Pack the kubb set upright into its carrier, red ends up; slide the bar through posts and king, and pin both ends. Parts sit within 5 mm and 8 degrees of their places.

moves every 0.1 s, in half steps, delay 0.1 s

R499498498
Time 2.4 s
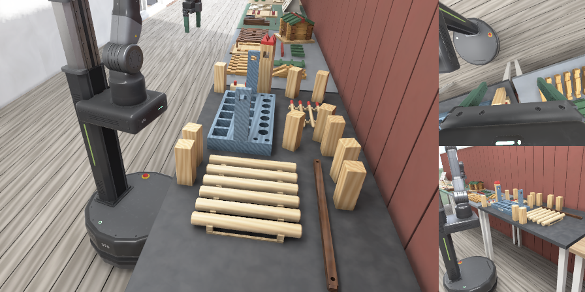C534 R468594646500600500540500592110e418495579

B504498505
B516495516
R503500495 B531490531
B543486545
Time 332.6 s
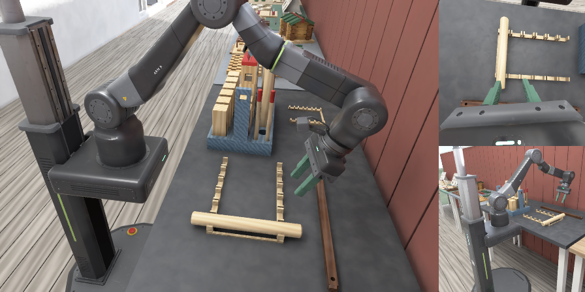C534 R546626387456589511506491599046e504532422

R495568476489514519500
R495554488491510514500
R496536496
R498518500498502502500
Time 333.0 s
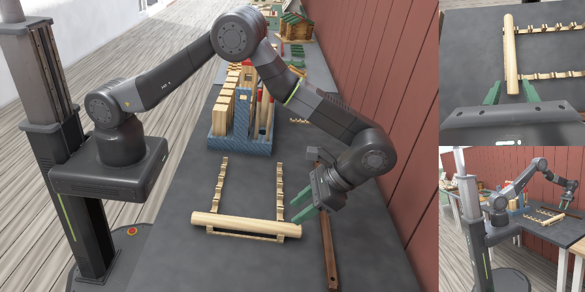C534 R545640381445583509515499599046e511543419

R498506502
hold
R498498502
hold
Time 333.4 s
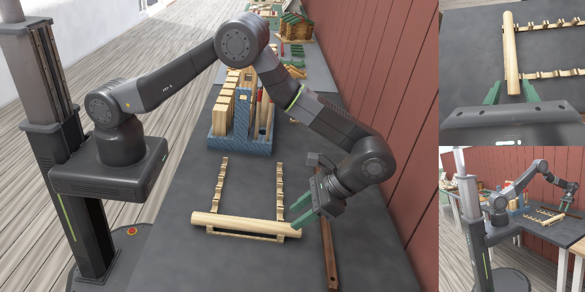C534 R545641381445583509516500599046e511544419

R498502502
R500508502
R500520504
R500532504498498500500
R500538504
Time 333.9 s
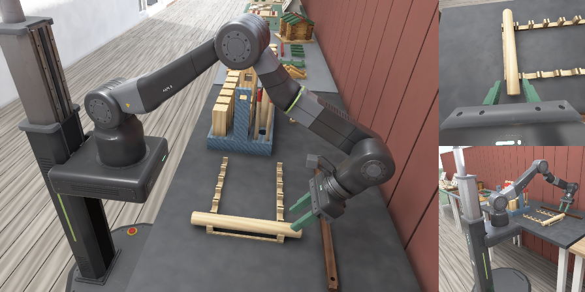C534 R546644382445583509516500599046e512546419

R498540502
R498534500
R498524500
R500512502
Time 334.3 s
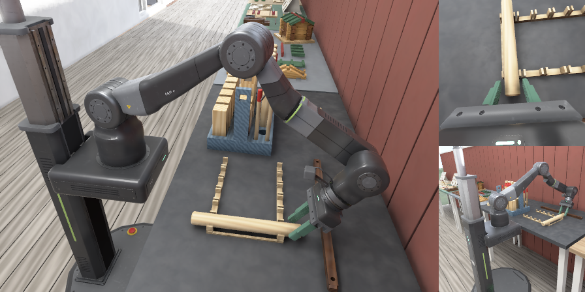C534 R546652382444583508515500599046e515551418

hold
hold
R498498502500500500460
R498498500500500500460
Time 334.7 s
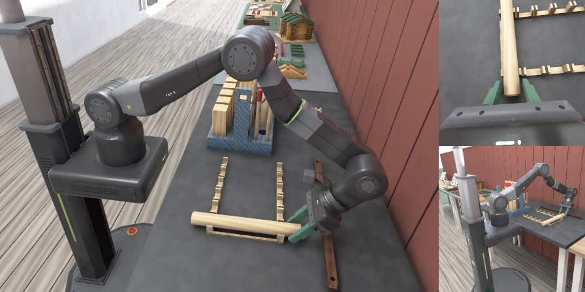C534 R546653382445583508515500599046e515551418

R498498500500500500460
R498498502500500500467
R498498502
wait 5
R498488502
R498476502
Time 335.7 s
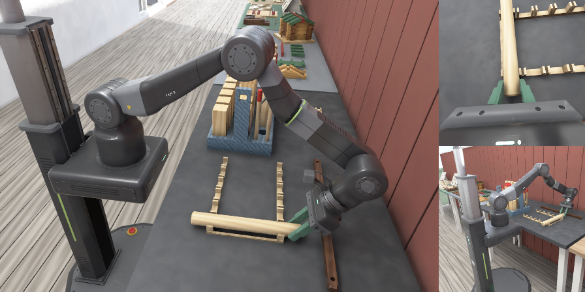C534 R546653382445583508515500599033e515551418

R498456500502498498500
R498440500504496496500
R500418502507490490500
R502402502513486485500
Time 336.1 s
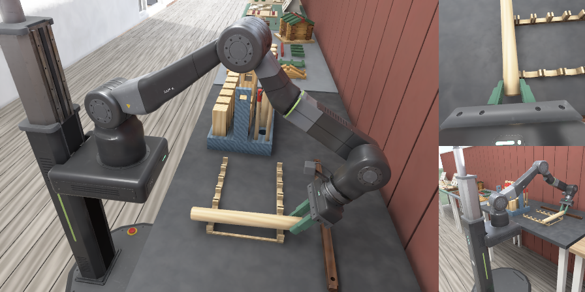C534 R546643382447585508513498599033e510542420

R502392502515484481500
R502390502517482479500
R502386504517480479500
R502386504517480477500
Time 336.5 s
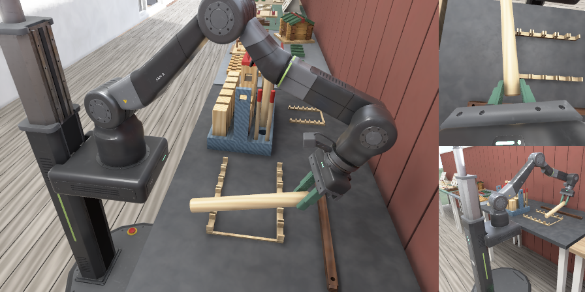C534 R547620382460591512498486599033e499527421

R504388504517480477500
R502388504517478477500
R502396506517480477500
R502404508517482479500
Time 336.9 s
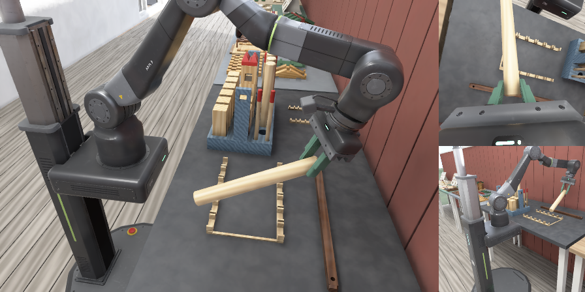C534 R548597383474595519479476595033e488516423

R501422516515484483500
R498436532513484483500
R495444560513484481500
R492444583515482479500
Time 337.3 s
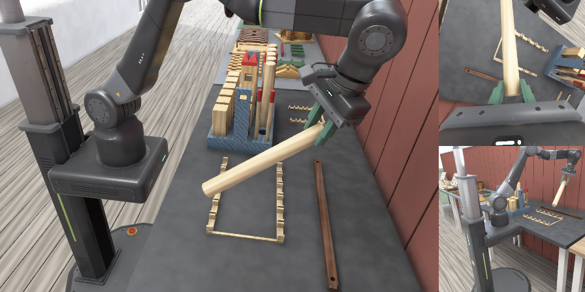C534 R548581387485595527464470588033e480510426

R491446597517478477500
R489450601519478475500
R489452603519478475500
R489452601519478475500
